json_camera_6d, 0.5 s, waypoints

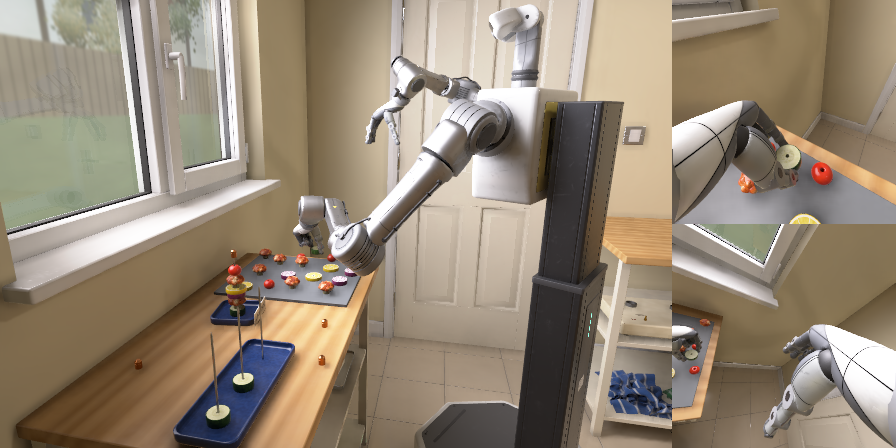R 165 -298 1542, 1 97 25, -73 -17 67, 104, tips 9 -10 133, 25 112 135, 7 113 135, -11 113 131. L -72 86 1529, 32 80 50, 66 19 -73, 23, tips 14 -20 134, 17 -71 135, 7 -48 73, -11 -44 65. Base. Camera 536, -1 -97 -26
{"right": {"position": [0.165, -0.298, 1.542], "rotation": [-0.686, 0.191, -0.702, -0.727, -0.169, 0.665], "gripper": 0.104, "thumb": [0.009, -0.010, 0.133], "index": [0.025, 0.112, 0.135], "middle": [0.007, 0.113, 0.135], "ring": [-0.011, 0.113, 0.131]}, "left": {"position": [-0.072, 0.086, 1.529], "rotation": [0.681, -0.564, 0.467, 0.657, 0.190, -0.729], "gripper": 0.023, "thumb": [0.014, -0.020, 0.134], "index": [0.017, -0.071, 0.135], "middle": [0.007, -0.048, 0.073], "ring": [-0.011, -0.044, 0.065]}, "base": [0.000, 0.000, 0.000]}

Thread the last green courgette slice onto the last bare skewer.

{"right": {"position": [0.166, -0.298, 1.541], "rotation": [-0.687, 0.191, -0.701, -0.727, -0.169, 0.666], "gripper": 0.104, "thumb": [0.009, -0.010, 0.133], "index": [0.025, 0.112, 0.135], "middle": [0.007, 0.113, 0.135], "ring": [-0.011, 0.113, 0.131]}, "left": {"position": [-0.080, 0.071, 1.410], "rotation": [0.535, -0.599, 0.596, 0.805, 0.146, -0.576], "gripper": 0.008, "thumb": [0.015, -0.031, 0.133], "index": [0.018, -0.061, 0.133], "middle": [0.007, -0.049, 0.068], "ring": [-0.011, -0.046, 0.061]}, "base": [0.000, 0.000, 0.000]}
